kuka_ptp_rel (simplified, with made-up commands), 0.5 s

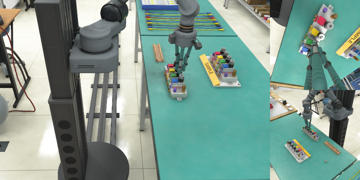R joints -59 80 29 115 -11 42 165, 452 11 99, 0 0 -100, 30 95 0, 21. Torso joints 800. Base. Camera 165 -1079 759, 5 81 -58, 100 -5 3

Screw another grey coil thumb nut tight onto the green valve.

PTP_REL {A1 0.10, A2 -0.11, A3 0.05, A4 -0.12, A5 -0.05, A6 0.09, A7 0.00}
GRIP(31.2)
